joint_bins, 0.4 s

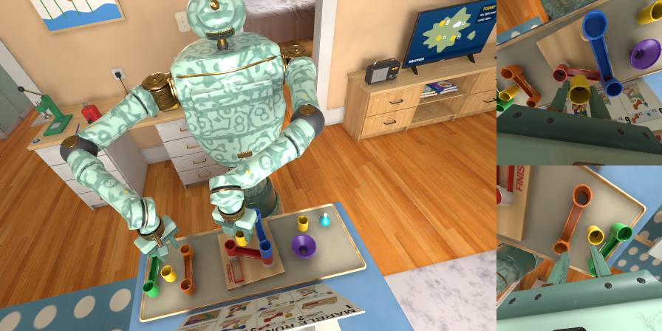R joints 85 55 -99 99 -124 88 -20, 462 -307 120, 1 -1 -100, 64 -77 1, 40. L joints 88 -7 -94 58 118 -102 64, 496 -72 173, 0 1 -100, 54 84 1, 36. Torso joints 409. Base. Camera 883 -35 814, -72 4 -69, 18 98 -13

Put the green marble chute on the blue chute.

112 147 142 111 130 122 196 92 126 126 128 125 126 129 126 1 128 128 128 128
